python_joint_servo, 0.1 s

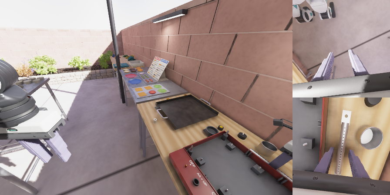R joints 96 90 -108 84 -89 77 -24, 360 -600 884, 0 0 -100, 32 -95 0, 46. L joints 115 68 -94 128 -71 99 -118, 330 271 1064, 0 0 -100, 0 100 0, 47. Torso joints 388. Base. Camera 160 -3 1379, 85 -3 -52, -3 -100 0
right.servo_j([1.668, 1.565, -1.891, 1.467, -1.546, 1.352, -0.426])
right.gripper.move(0.046)
left.servo_j([2.016, 1.185, -1.646, 2.239, -1.232, 1.730, -2.066])
left.gripper.move(0.047)
torso.move(0.388)
base.move(0.000, 0.000, 0.000)

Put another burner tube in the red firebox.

right.servo_j([1.632, 1.554, -1.911, 1.456, -1.537, 1.293, -0.425])
base.move(0.000, 0.000, -0.001)
